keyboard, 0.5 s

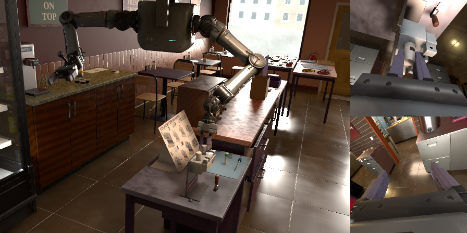R -540 357 1528, -6 24 -97, -97 22 12, 94. L 183 634 1439, -12 92 -38, 96 0 -29, 23. Base. Camera 860, 2 32 95, 100 -6 0

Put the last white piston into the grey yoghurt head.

L> r3 s3 k1 x23
